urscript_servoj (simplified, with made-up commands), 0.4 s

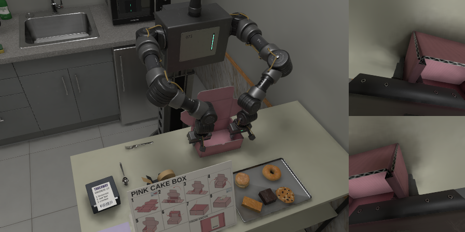R joints 92 14 -122 93 -60 17 -7, 452 -137 22, -28 3 -96, -9 -100 0, 9. L joints 92 3 -125 83 -58 20 -14, 477 80 18, -24 1 -97, -8 -100 1, 16. Torso joints 792. Base. Camera 1263 -663 1194, -63 31 -71, 39 92 5
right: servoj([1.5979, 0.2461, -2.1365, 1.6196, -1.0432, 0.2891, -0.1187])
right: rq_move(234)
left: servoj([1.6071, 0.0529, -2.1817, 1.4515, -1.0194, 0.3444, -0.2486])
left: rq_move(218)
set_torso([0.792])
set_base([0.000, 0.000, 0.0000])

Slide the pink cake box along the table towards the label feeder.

right: servoj([1.5981, 0.2440, -2.1376, 1.6113, -1.0473, 0.3054, -0.1245])
right: rq_move(255)
left: servoj([1.6248, 0.0429, -2.1758, 1.4377, -1.0562, 0.4223, -0.2592])
left: rq_move(199)
set_torso([0.791])
set_base([0.000, 0.000, -0.0008])
